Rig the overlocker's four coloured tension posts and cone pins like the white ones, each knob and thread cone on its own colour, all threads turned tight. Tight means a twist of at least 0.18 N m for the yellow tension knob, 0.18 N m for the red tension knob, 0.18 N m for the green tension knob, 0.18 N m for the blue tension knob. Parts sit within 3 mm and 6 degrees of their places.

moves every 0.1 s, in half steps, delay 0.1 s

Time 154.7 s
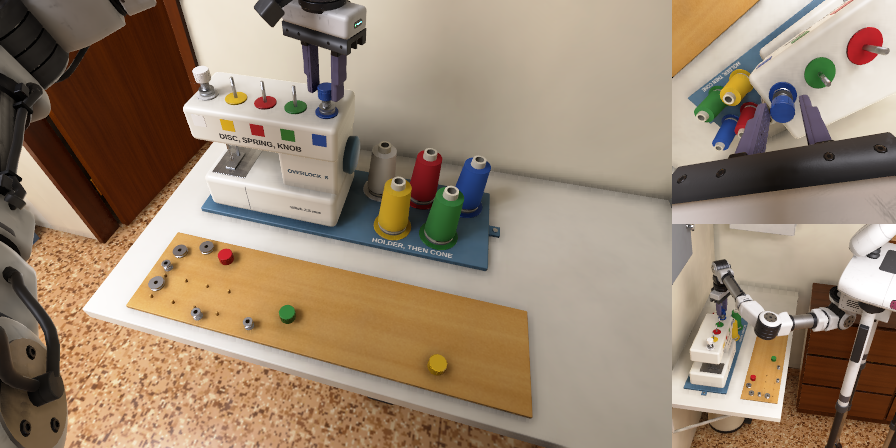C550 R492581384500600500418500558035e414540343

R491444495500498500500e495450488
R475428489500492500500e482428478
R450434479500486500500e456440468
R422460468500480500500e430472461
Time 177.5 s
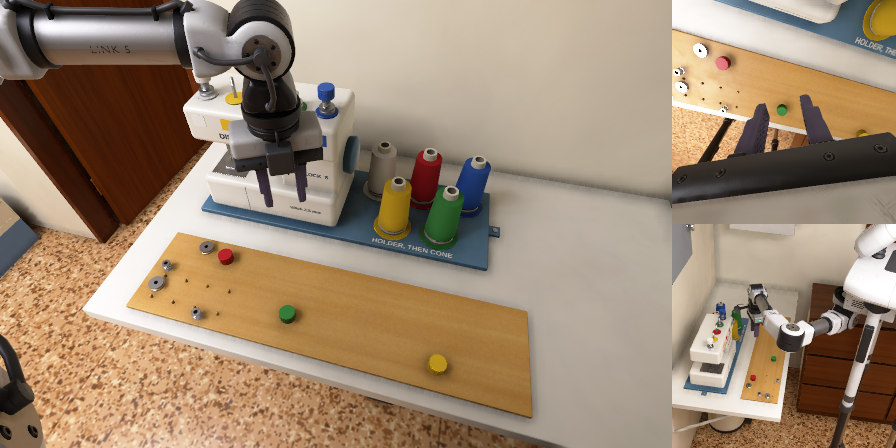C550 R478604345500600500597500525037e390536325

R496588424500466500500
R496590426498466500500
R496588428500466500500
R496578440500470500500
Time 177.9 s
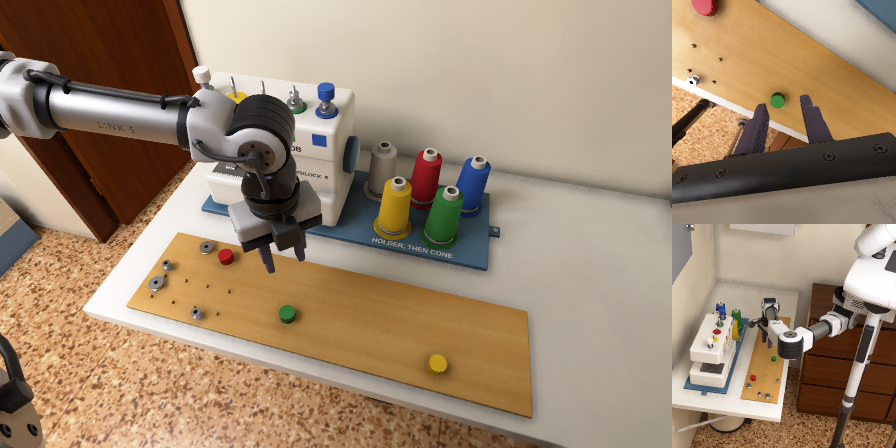C550 R477624328500600500587500550037e388546325

R498560458500476500500
R500542478500486500500e502526504
R501528490500494500500e505512506
R500516498
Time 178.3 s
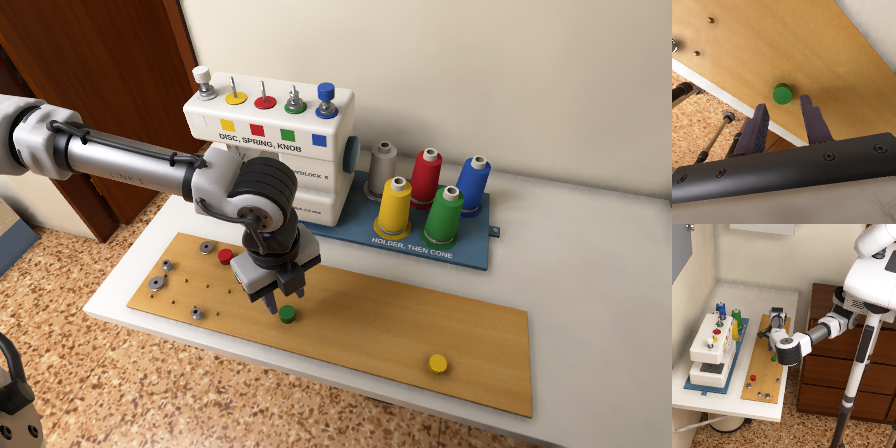C550 R477633322500600500581500559037e389552326

hold
R498502500
hold
hold
hold
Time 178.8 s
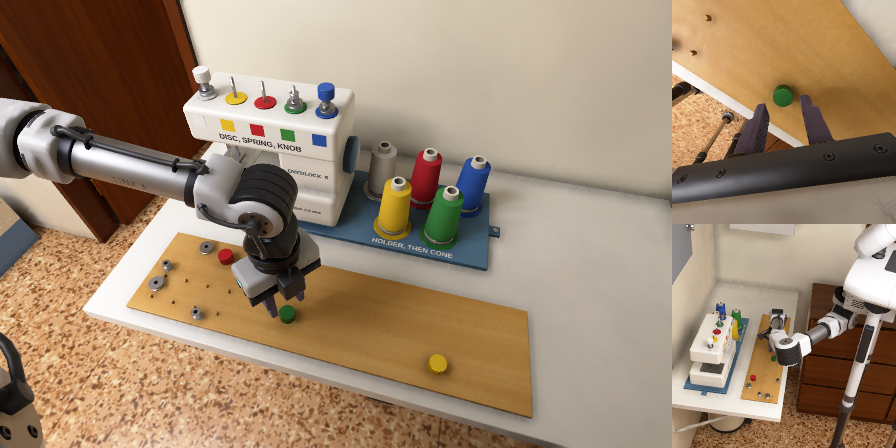C550 R476635322500600500581500559037e389553326

R500516498
R500532498
R500542498
R498540500500500500493
R500530500
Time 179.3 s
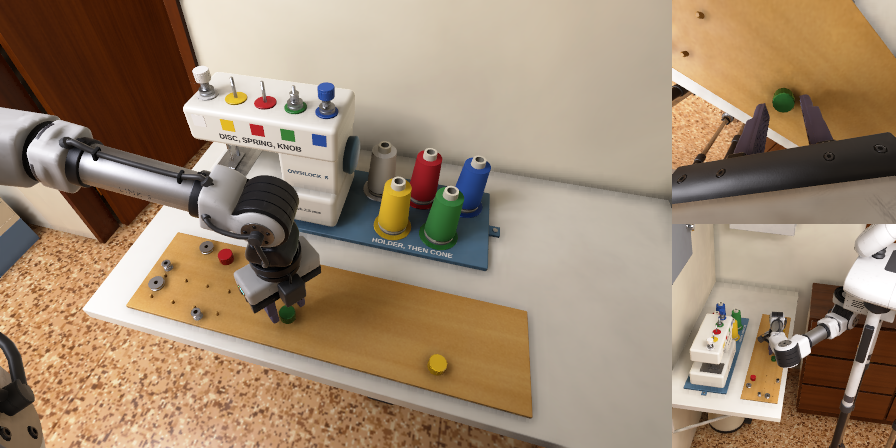C550 R476640321500600500581500559037e390556326

R500514502
R500504500
hold
R500500500500500500493
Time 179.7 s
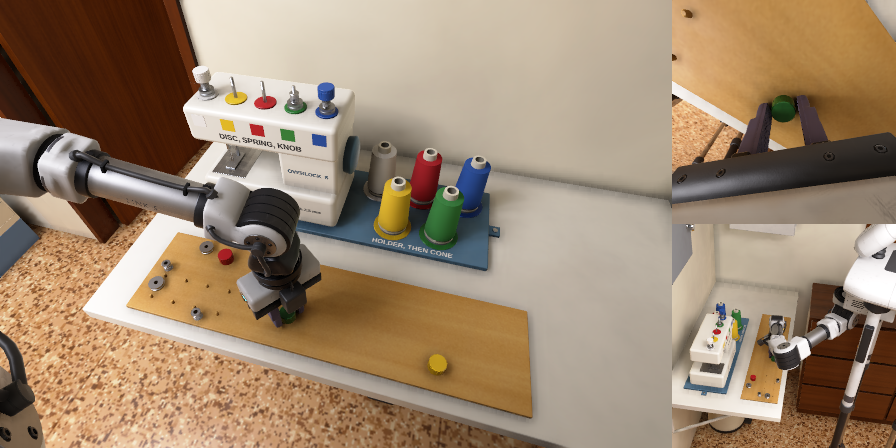C550 R476644321500600500581500559030e390559326

hold
R500500500500500500493
hold
R500500500500500500493
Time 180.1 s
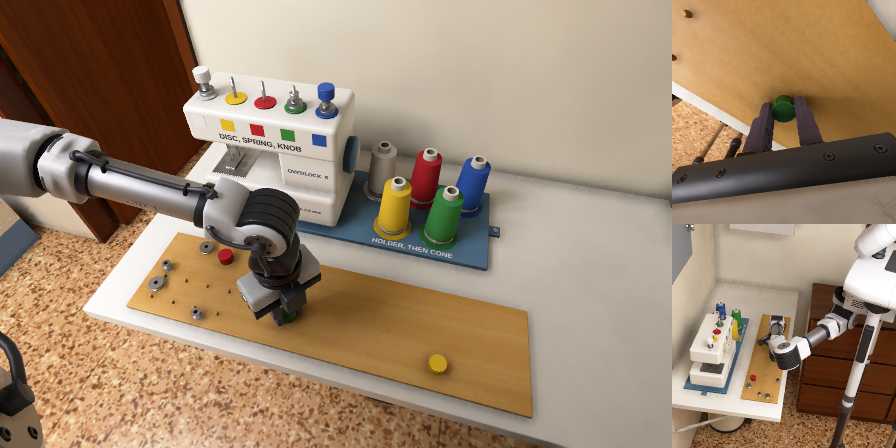C550 R476644321500600500581500559025e390559326

hold
hold
R500478500
R500452504e494466499
R502424520500494500500
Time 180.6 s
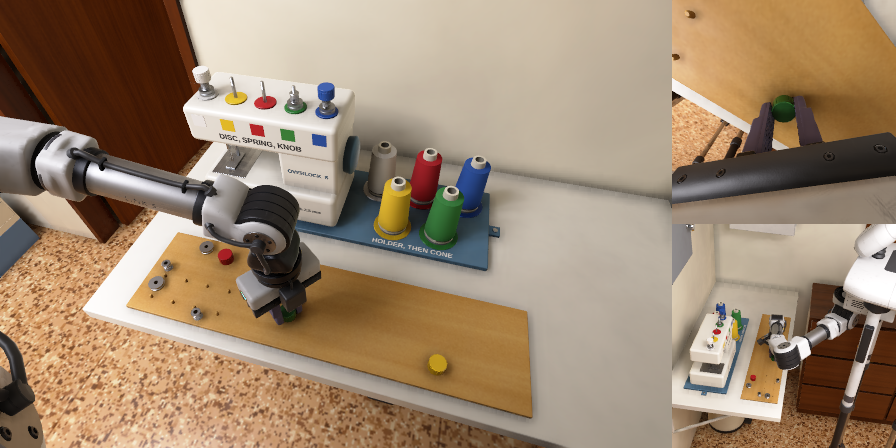C550 R476641321500600500581500559024e390558326

R502410538500486500500
R502402554500476500500e495450492
R503404564500468500500e497448494
R505406570500466500500e504450498
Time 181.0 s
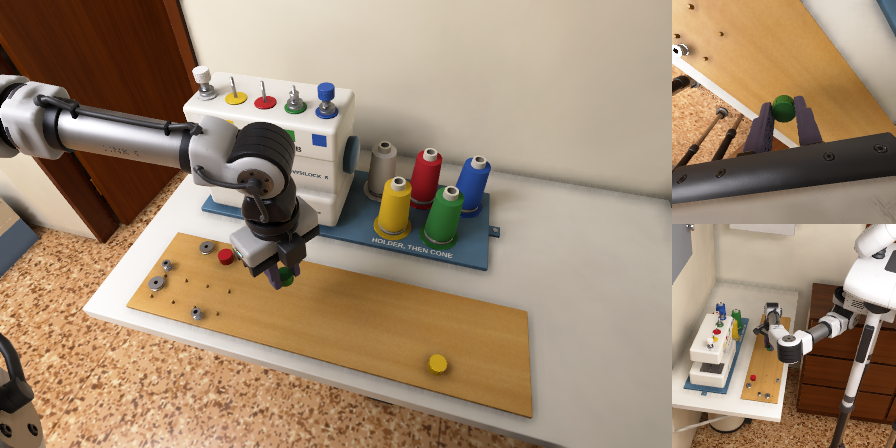C550 R477623330500600500573500568024e388548325

R506410574500466500500e506456499
R504412578500466500500e510458501
R504414580500464500500e517460504
R505416582500466500500e519462506
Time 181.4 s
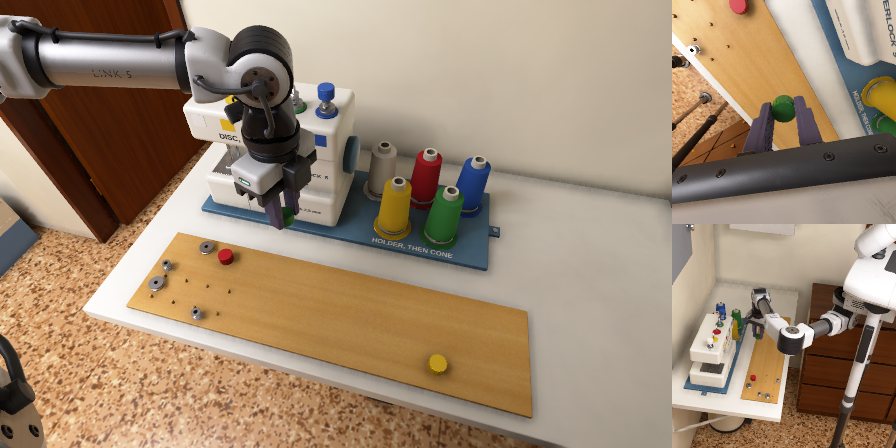C550 R477605345500600500554500584024e389539325

R505420582502466500500e527462509
R505422586502466500500e529466511
R505422586502466500500e535464512
R505424588500466500500e540466514
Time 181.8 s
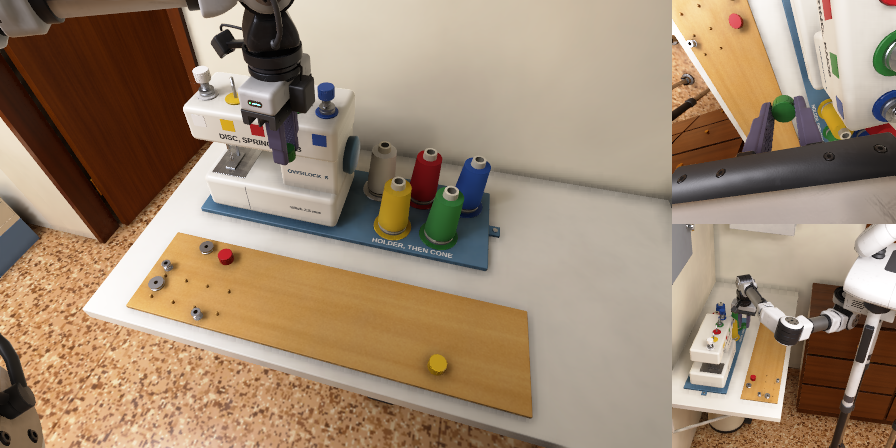C550 R478589362500600500533500594024e394531326

R505426590500466500500e546466515
R505434590502466500500
R505446586502466500500
R505470566502472500500
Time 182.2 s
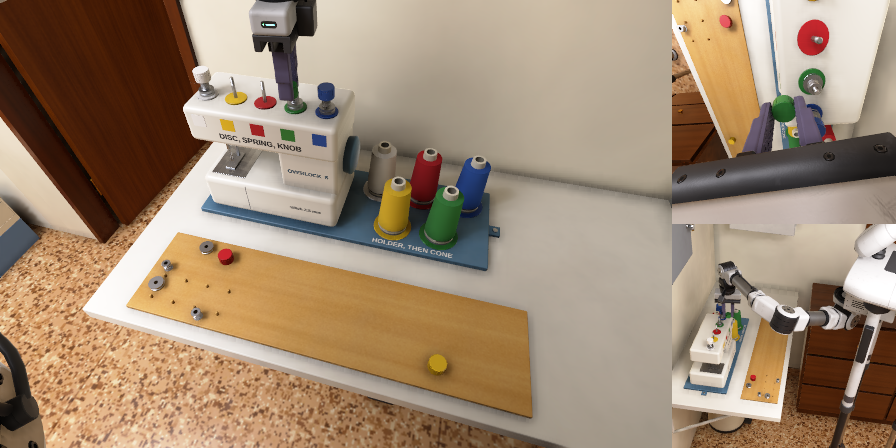C550 R479575380500600499509501600024e403525330

R503494544502480500500
R500512522502490500500
R499516508500496500500
R500512500
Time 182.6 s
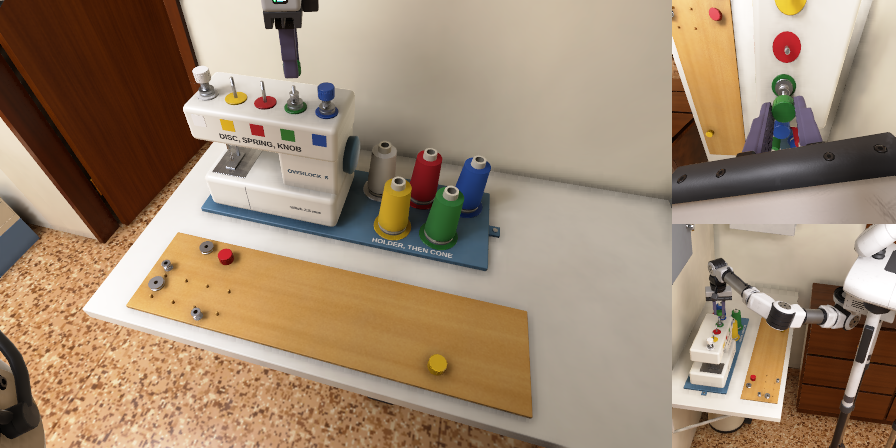C550 R479574388500600500497500600024e409525332

hold
hold
hold
R498510500
R498520498
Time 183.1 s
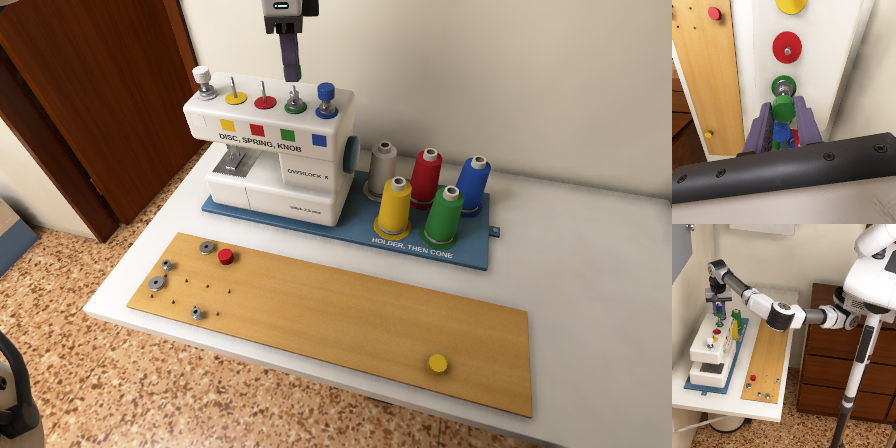C550 R480575388500600500497500600024e409525332

R498524498
R500518500e498502500
R500516500
R500514500
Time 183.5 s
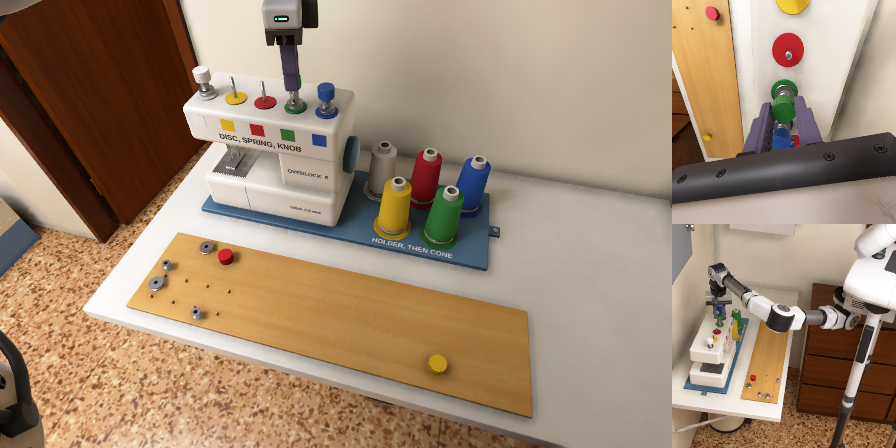C550 R479579388500600500497500600024e408527333

hold
hold
R500502500500546500500
R500502500500594500500e501516506
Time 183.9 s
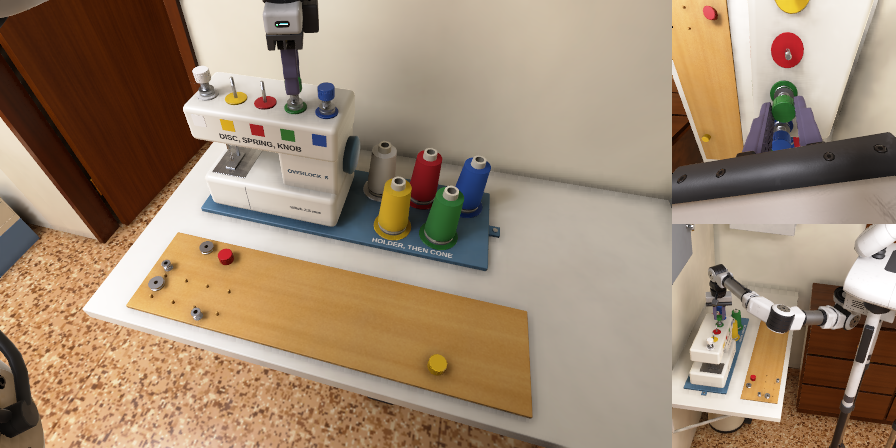C550 R479580388500600500498500600024e408527333

R500502500500622500500
R500502500500624500500e501518506
R500502500500624502500
R500502500500626500500e500514504
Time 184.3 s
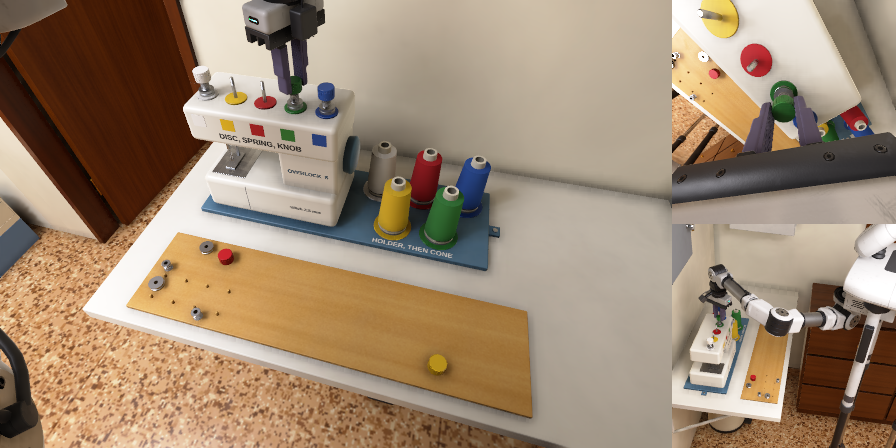C550 R479580388500600500572500570024e407531334

R500502500500626500500
R500502500500624500500e500514504
R500502500500624500500
R500502500500624500500e502512504
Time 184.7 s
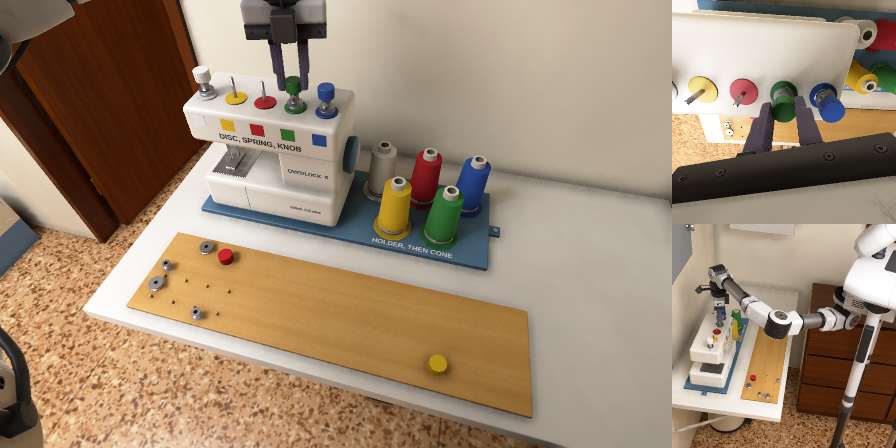C550 R479580388500600500598500480024e407535335

R500502500500624500500
R500502500500624500500e502512504
R500502500500624500500
R502502500500624500500e502506502
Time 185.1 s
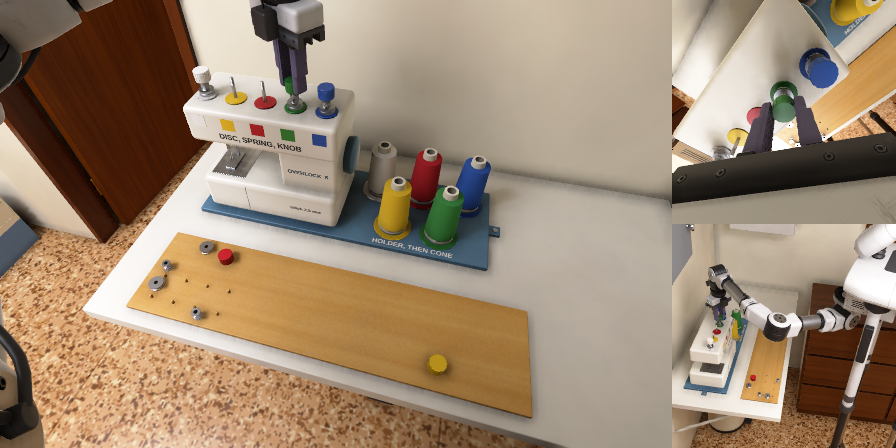C550 R479580388500600500549500413024e408538335

R502502500500624500500
R500502500500624500500e500510502
R500502500500624500500
R500502500500624500500e498508500
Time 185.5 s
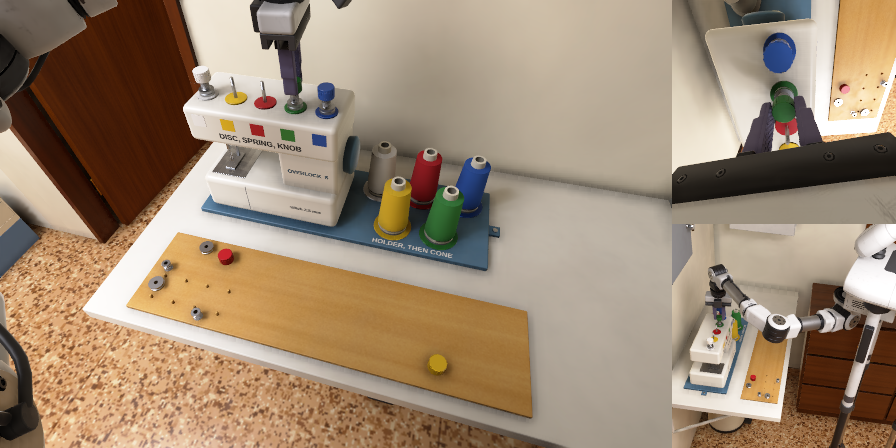C550 R479580388500600500476500403024e408539336

R500502500500624500500e498484496
R500502500500624500500e497476494
R500502500500624500500
R500502500500624500500e498510500
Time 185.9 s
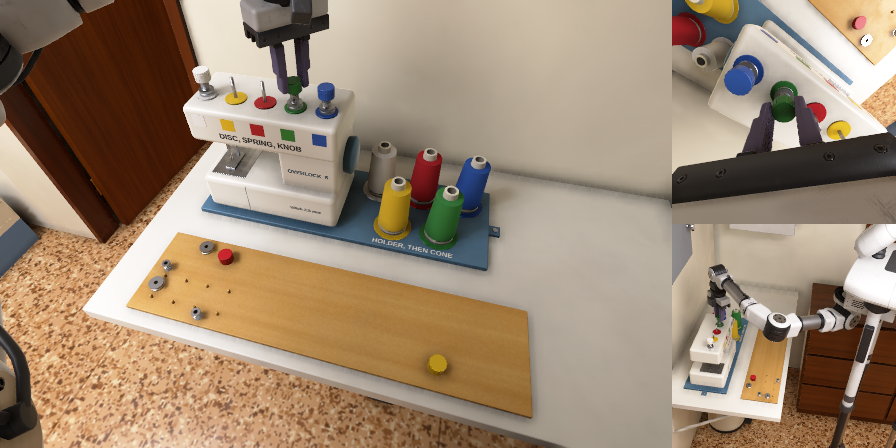C550 R479580388500600500411500455024e408537335

R500502500500624500500
R500502500500616500510e498508500
R500502500500578500500
R500502500500534500500
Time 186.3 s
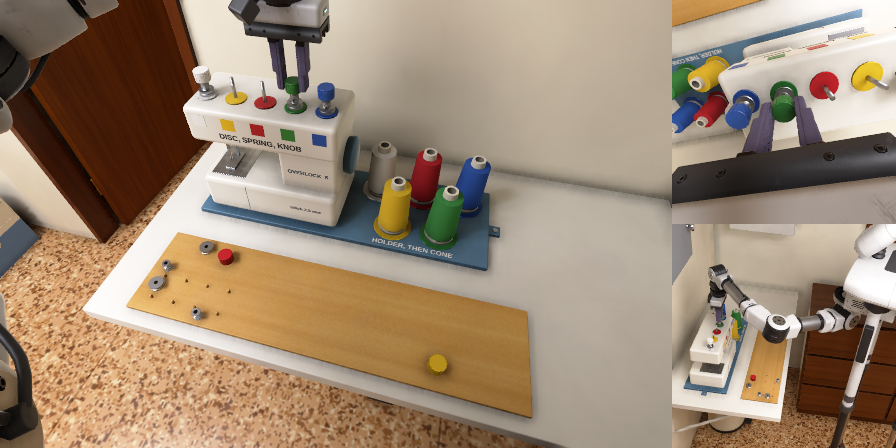C550 R479580388500600500406500534024e408539336

R500502500500508500500
hold
hold
hold
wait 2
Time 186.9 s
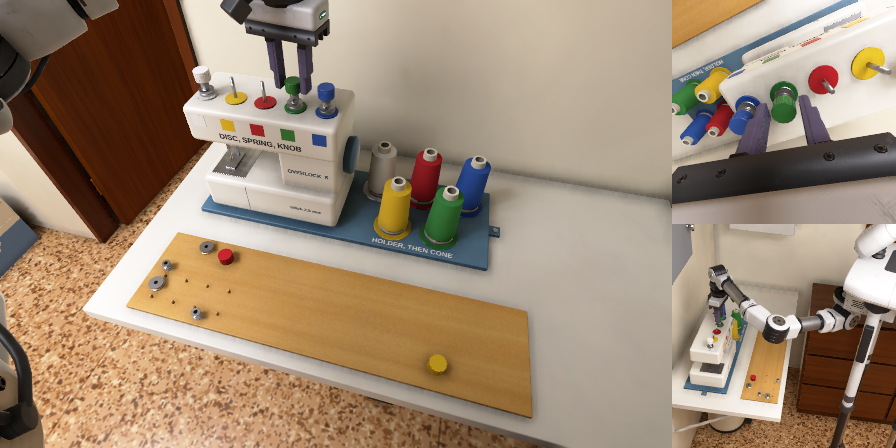C550 R479580388500600500409500541034e408540336

R500500500500452500500
R500500500500404500500e500490498
R500500500500378500500
R500500500500376500500e498486496
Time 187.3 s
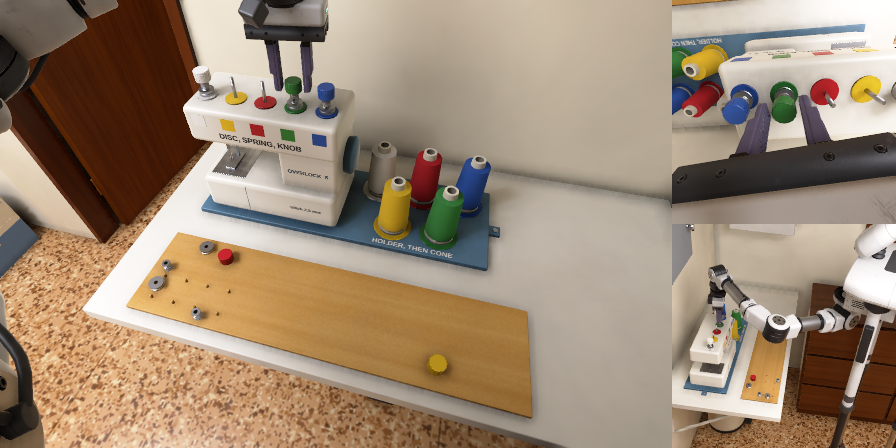C550 R479580388500600500400500501034e408539336

R500500500500376500500
R500500500500376500500e498484496
R500500500500376500500
R500498500500376500500e500482496
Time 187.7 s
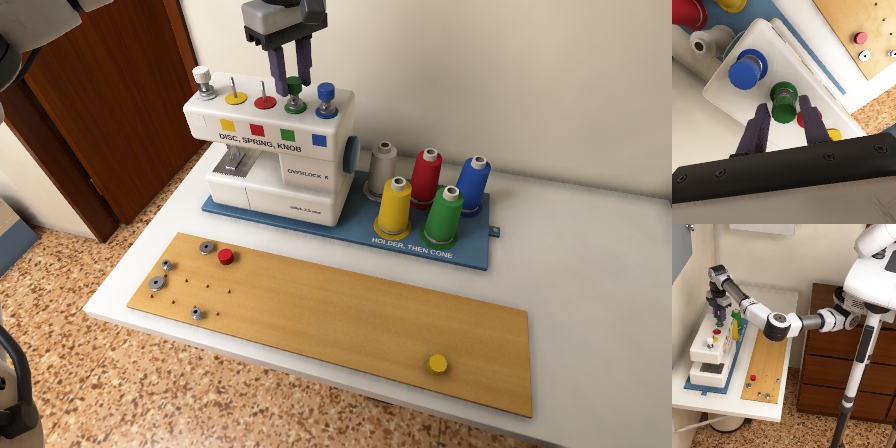C550 R480580387500600500434500425034e408537335

R500500500500376500500
R500500500500376500500e500484496
R500500500500376500500
R500498500500376500500e500482496
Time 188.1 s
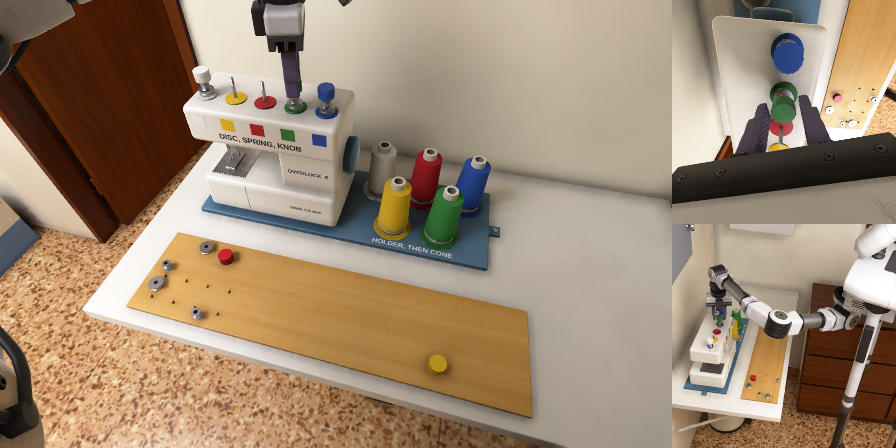C550 R480580388500600500514500401034e407534334

R500500500500376500500
R500500500500376500500e502480496
R500500500500378500500
R500498500500376500500e501478494
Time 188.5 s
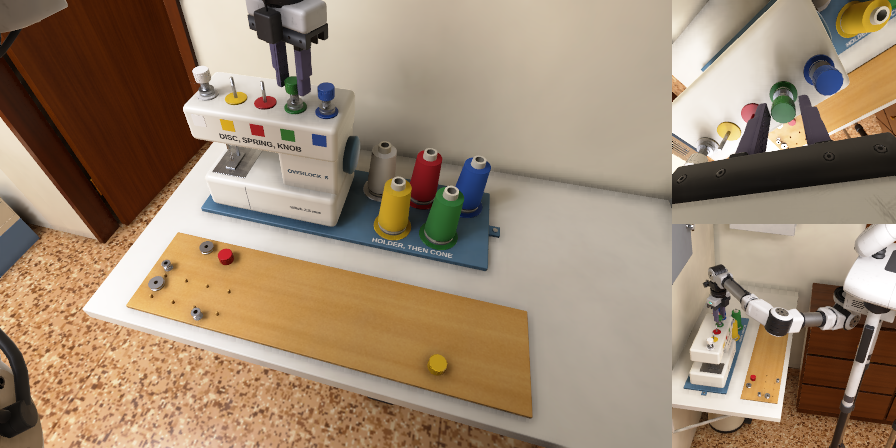C550 R480580388500600500589500455034e408530333

R500500500500376500500
R500500500500376500500e503476494
R500500500500376500500
R500500500500376500500e503472492
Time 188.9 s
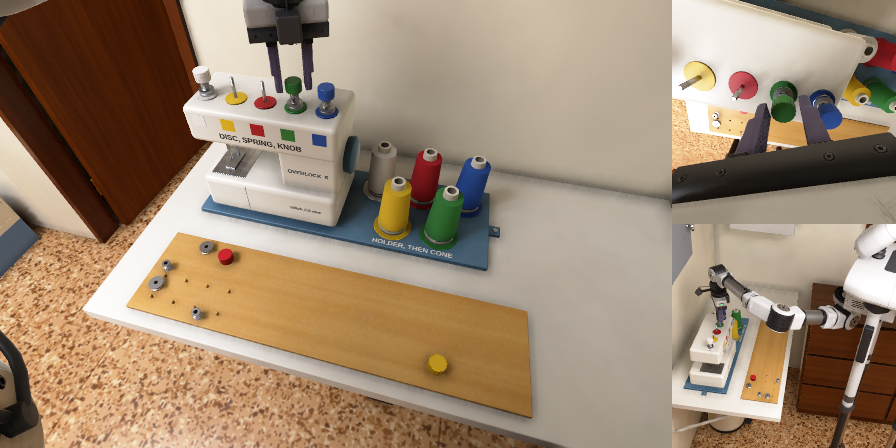C550 R480580388500600500596500528034e408527333

R500500500500376500500
R500500500500376500500e502496500
R500500500500376500500
R500500500500384500493
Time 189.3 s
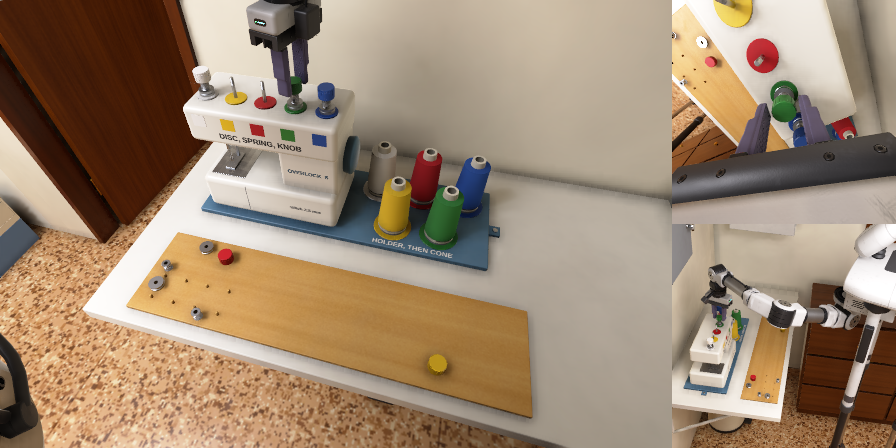C550 R480580387500600500541500591034e409523332

R500498500500424500500
R502500500502466500500
hold
hold
